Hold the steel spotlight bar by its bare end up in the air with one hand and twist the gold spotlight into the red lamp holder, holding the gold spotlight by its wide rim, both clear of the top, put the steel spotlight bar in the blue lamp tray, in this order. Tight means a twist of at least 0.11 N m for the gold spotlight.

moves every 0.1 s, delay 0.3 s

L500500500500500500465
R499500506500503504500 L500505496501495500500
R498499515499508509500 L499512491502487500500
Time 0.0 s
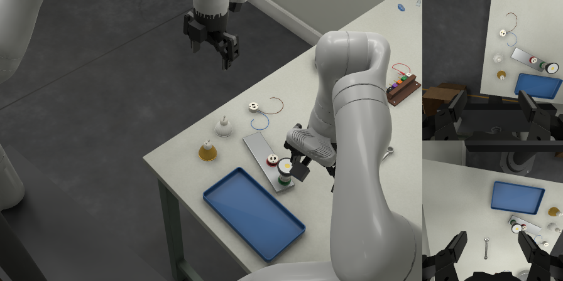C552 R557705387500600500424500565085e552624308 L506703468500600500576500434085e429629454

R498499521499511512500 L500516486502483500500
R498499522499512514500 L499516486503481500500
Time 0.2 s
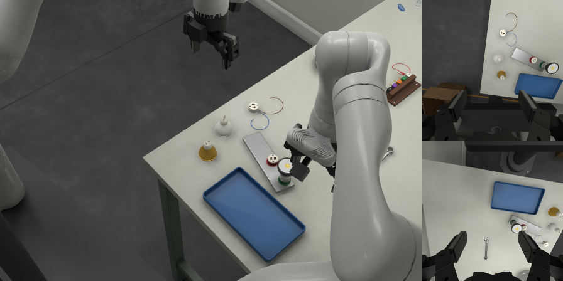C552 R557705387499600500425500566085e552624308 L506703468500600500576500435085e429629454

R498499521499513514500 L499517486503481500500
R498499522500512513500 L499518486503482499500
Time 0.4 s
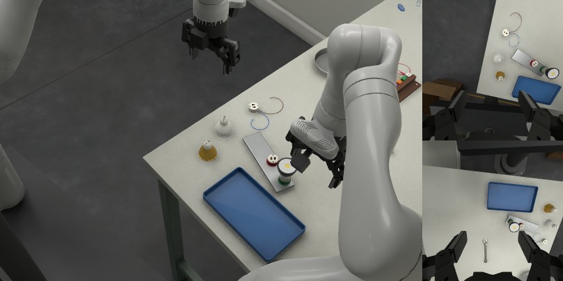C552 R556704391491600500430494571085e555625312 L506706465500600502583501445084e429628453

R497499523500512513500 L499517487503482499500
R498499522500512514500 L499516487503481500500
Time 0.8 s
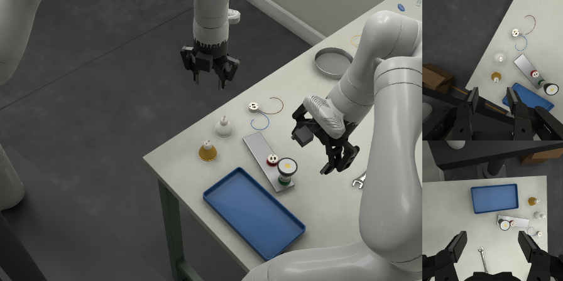C552 R555704401471596503447482583085e564632321 L505714459499600506596503471050e428627447

R498499523500512514500 L499518488503482500500
R499498522499512513500 L500519488503482500500
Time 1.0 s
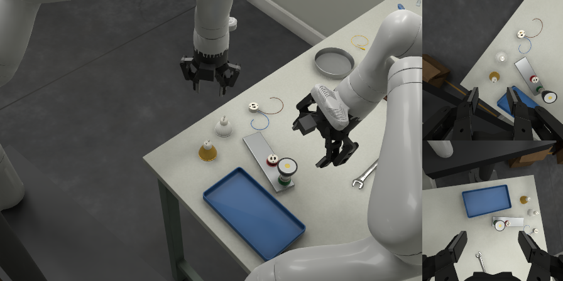C552 R555703406462592505457477588085e568636324 L505718456498600508599503486050e429626444

R498498522499512513500 L499520491503481499500
R498498522500512514500 L499520490502482499500
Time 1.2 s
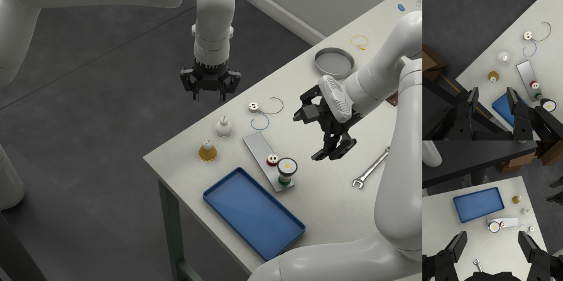C552 R554703411453588509468474591085e571640327 L505722454496599509600504500050e430627442

R498499522500513514500 L499520492502482500500
R498498523500513513500 L499521493503481500500
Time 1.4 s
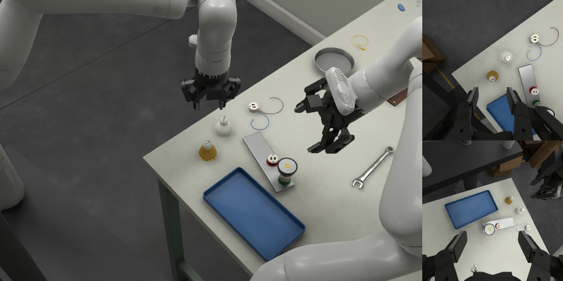C552 R554703416446583513479472594085e574643330 L505726451495599511599503514050e432628439

R498497523500512513500 L499521494503481500500
R499498522500512514500 L500521495503482500500
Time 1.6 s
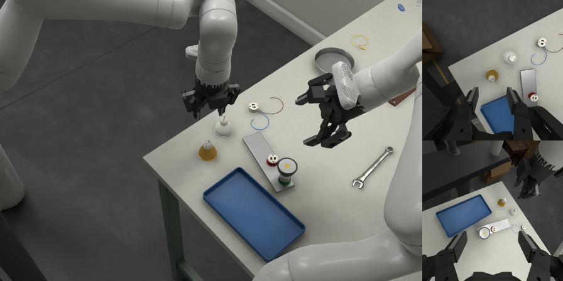C552 R554702420438577518492471595085e577647332 L505730449494599512596502528050e434628437

R499499522500512514500 L500523497502484500500
R499498521500512513500 L500522498502488500500
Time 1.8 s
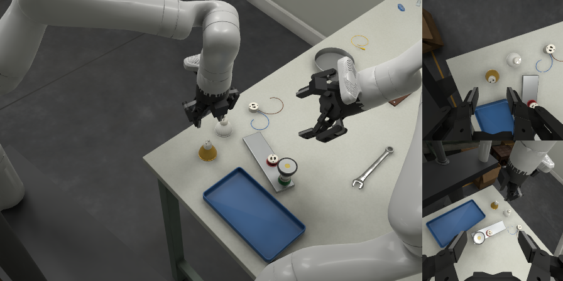C552 R553702426433571524504471596085e580650333 L504735448492599513591502542050e436630435

R499498516501509509500 L499515500501493500500
R500500506501504504500 L500507499
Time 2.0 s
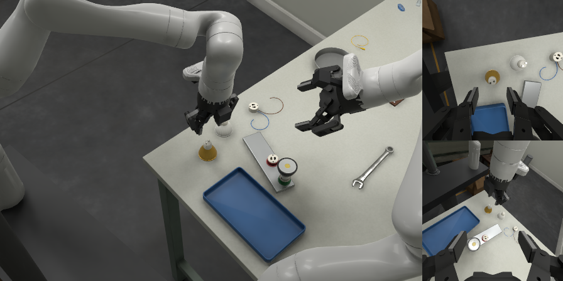C552 R553701429430565528512472595085e582654333 L504739447490599514586501552050e439632433

hold
hold
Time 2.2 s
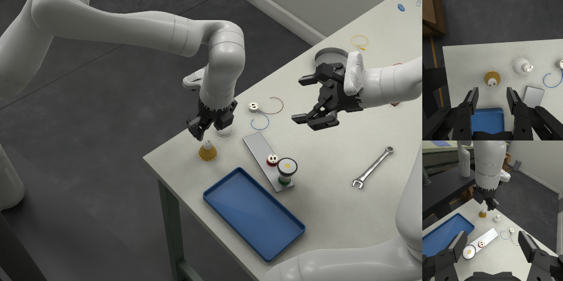C552 R553701435426557535525475593085e584657333 L504745447488598514579501561050e441634432

L500502500
L500513500
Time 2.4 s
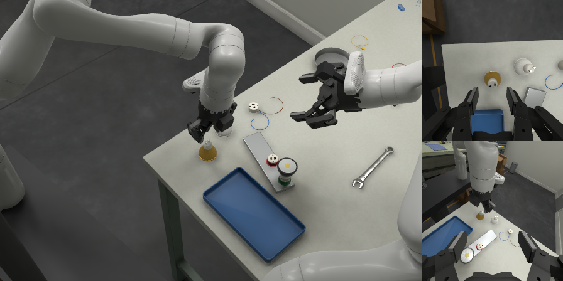C552 R553701436425555537527475593085e585658333 L504745447489598514579500562050e442635431

L500524500
R500500501 L499526500e509508496
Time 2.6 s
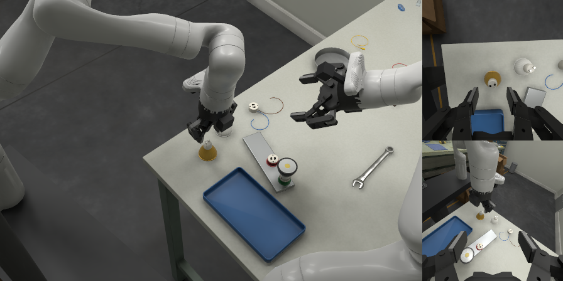C552 R553701436425555537527475593085e585658332 L504745447489598514579500562050e442635431

L500519500500500499460e505505496
L500511499500500499460
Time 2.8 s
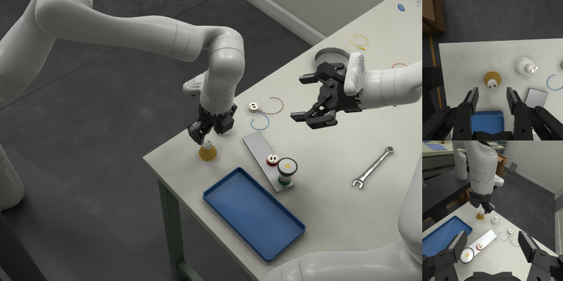C552 R553701436425555537527475593085e585658332 L504749447489598514579500561050e442635432

L499505500500500500460
hold
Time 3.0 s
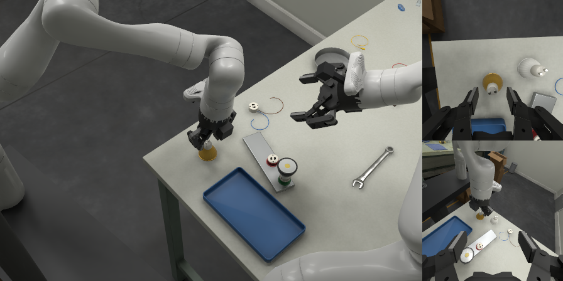C552 R553701436425555537527475593085e585658332 L504754447489598514579500562050e445637431

L501500500500500500460
hold
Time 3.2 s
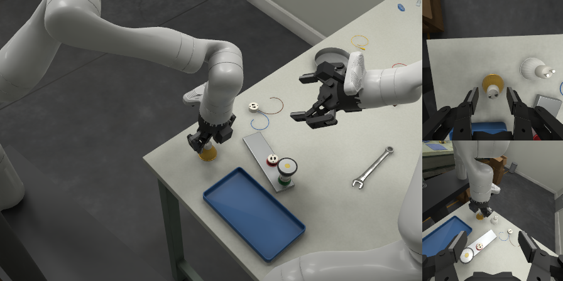C552 R553701436425555537527475593085e585658332 L504757447489598514579500562047e446638431

hold
hold
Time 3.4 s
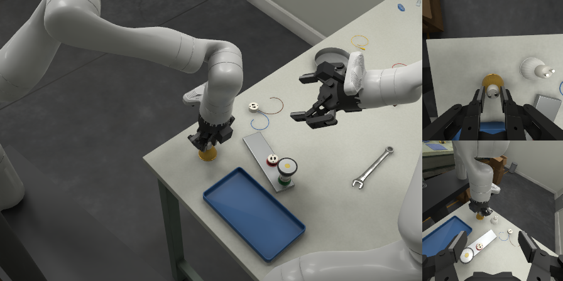C552 R553701436425555537527475593085e585658332 L504757447489598514579500562022e445638431

hold
hold
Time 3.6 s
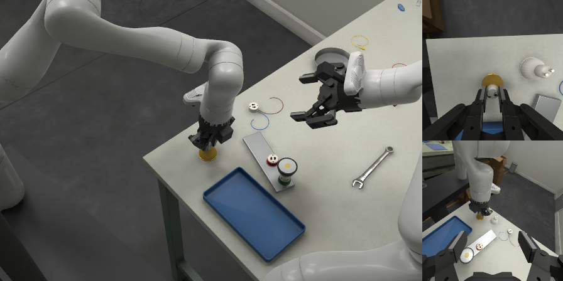C552 R553701436425555537527475593085e585658332 L504757447489598514579500562020e446638431

hold
R500500503498501505500 L500488500499499499500
R500499505496501510500 L500477500497497499500
R500501506495501512500 L502472500493492497500
R500499507495501512500 L500479499489488496500
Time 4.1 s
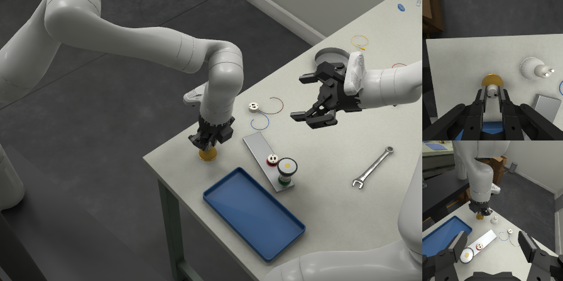C552 R553701436425555537527475593085e585658332 L504757447489598514579500562020e446638431

R499500508495500512500 L501479500487487495500
R500500507495501512500 L502479500487487495500
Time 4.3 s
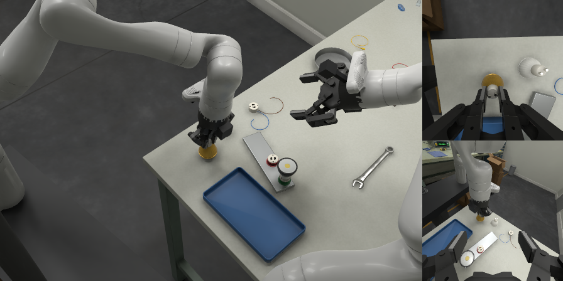C552 R553701437422551536530480593085e586661335 L505751447490599512578500563020e443636432

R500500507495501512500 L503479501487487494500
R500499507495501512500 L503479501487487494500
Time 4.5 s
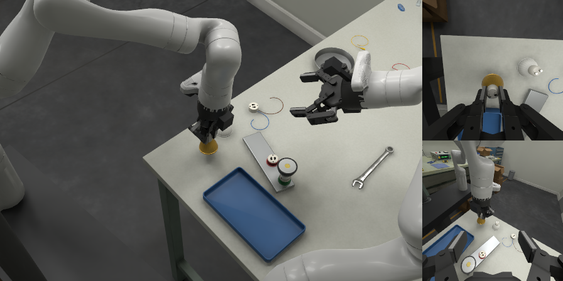C552 R553701438419547536532484593085e588665338 L504748446491599506573502568020e440633435

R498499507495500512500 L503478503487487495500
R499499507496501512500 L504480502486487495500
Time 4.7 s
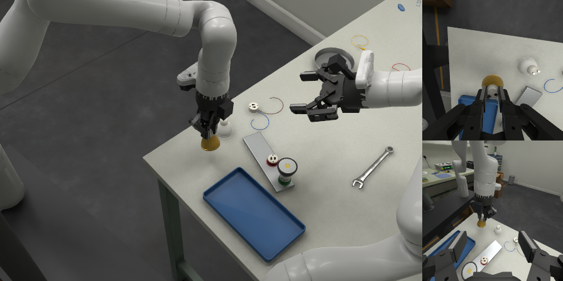C552 R553700440415540534533491594085e589670341 L505743446495600496567506574020e437631440

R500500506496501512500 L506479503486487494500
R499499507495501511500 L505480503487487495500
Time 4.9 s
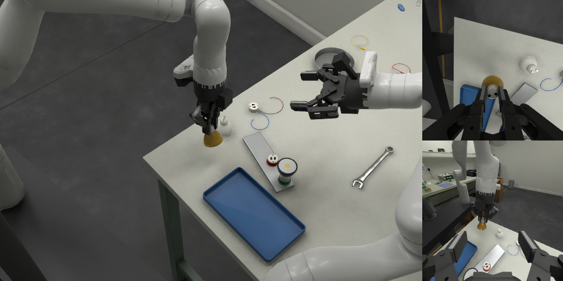C552 R553700441411532533535500594085e590674344 L506737447502599484557512581020e433629444

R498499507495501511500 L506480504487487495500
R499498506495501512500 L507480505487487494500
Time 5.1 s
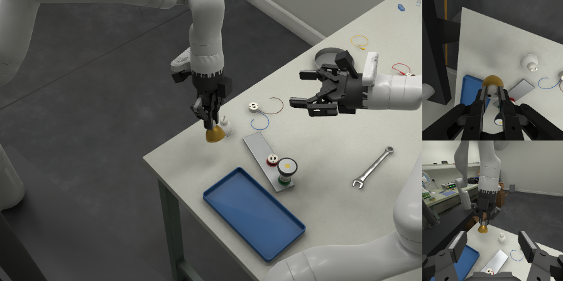C552 R552700443409525533535506593085e591678346 L507733447508596475550518585020e430628448

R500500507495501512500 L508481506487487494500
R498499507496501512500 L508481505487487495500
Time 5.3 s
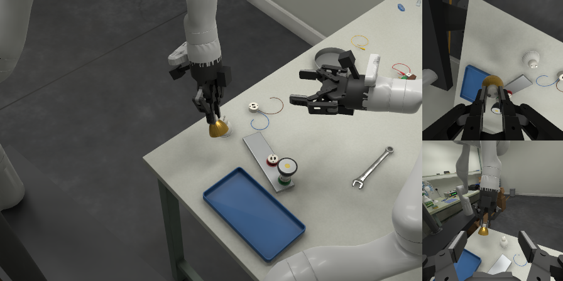C552 R552700444407519532535513593085e592682348 L508729448514593467542525587020e426627452

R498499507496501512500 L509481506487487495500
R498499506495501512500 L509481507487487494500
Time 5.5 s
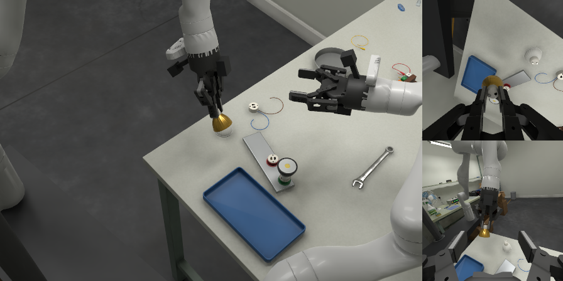C552 R552700446406512533534519592085e592686349 L509724449522589460534532588020e423626455

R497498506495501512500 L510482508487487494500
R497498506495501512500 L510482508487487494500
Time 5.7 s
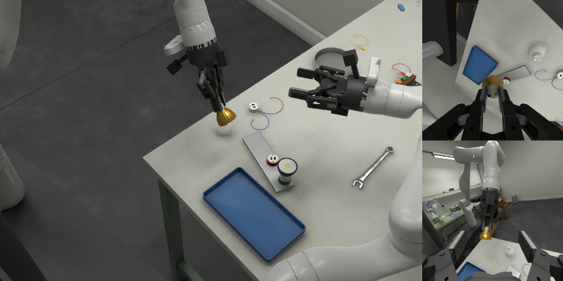C552 R552699447406505533533525591085e593689351 L511720450529584454527539588020e420625458

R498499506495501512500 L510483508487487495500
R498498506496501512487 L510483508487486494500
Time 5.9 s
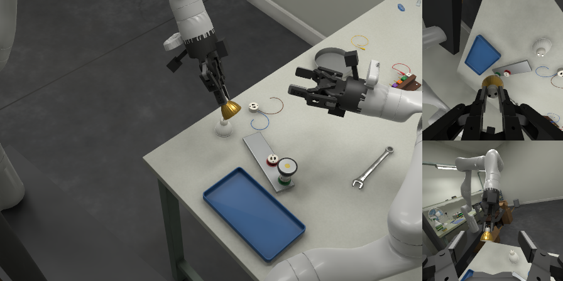C552 R551699449406497533531532590085e593693351 L513716451537578449520547586020e417624460

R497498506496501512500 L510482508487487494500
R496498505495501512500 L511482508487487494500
